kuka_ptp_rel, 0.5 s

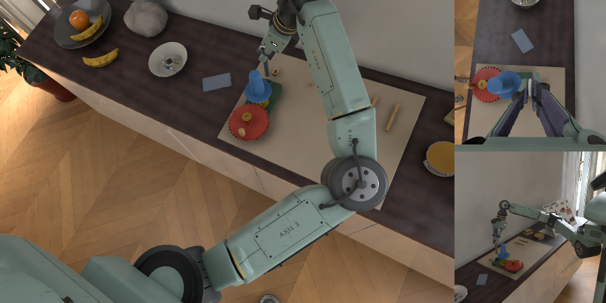R joints 37 93 -71 81 -71 92 -45, 796 130 178, -2 43 -90, 100 5 0, 5. Torso joints 590. Base. Camera 368 -155 816, 20 35 -92, 48 -85 -21

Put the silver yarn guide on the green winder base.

PTP_REL {A1 0.11, A2 -0.55, A3 -0.34, A4 0.32, A5 -0.32, A6 -0.39, A7 -0.25}
GRIP(0.4)
